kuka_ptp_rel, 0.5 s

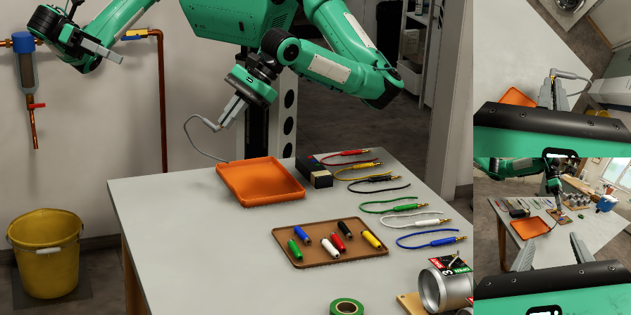R joints 54 12 -31 79 -81 77 -81, 667 43 1183, -9 96 -27, 86 21 47, 60. L joints 37 52 -18 100 -112 77 19, 674 387 1092, 56 -33 -76, -15 -94 30, 5. Torso joints 719. Camera 2023 1329 1752, -75 -51 -41, -56 83 0

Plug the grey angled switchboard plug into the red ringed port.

R: PTP_REL {A1 5.78, A2 -3.01, A3 -1.95, A4 -6.16, A5 -3.58, A6 -0.33, A7 -15.85}
R: GRIP(41.0)
L: PTP_REL {A1 9.76, A2 -7.37, A3 -2.59, A4 -8.35, A5 13.59, A6 6.55, A7 -13.71}
L: GRIP(0.0)
